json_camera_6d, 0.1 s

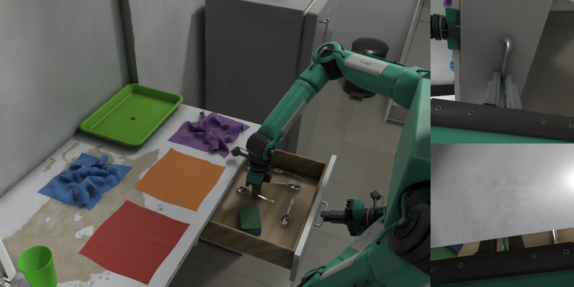R 142 171 1479, 0 78 62, 41 -57 71, 16. L 348 230 1363, -86 3 50, 30 82 48, 8. Base. Camera 1692, 1 -78 -62
{"right": {"position": [0.142, 0.171, 1.479], "rotation": [-0.911, -0.260, 0.321, 0.413, -0.568, 0.712], "gripper": 0.016}, "left": {"position": [0.348, 0.230, 1.363], "rotation": [0.400, -0.565, 0.722, 0.303, 0.825, 0.477], "gripper": 0.008}, "base": [0.000, 0.000, 0.000]}

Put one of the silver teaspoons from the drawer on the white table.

{"right": {"position": [0.142, 0.170, 1.479], "rotation": [-0.911, -0.260, 0.321, 0.413, -0.567, 0.713], "gripper": 0.012}, "left": {"position": [0.350, 0.229, 1.365], "rotation": [0.409, -0.562, 0.719, 0.304, 0.827, 0.473], "gripper": 0.000}, "base": [0.000, 0.000, 0.000]}
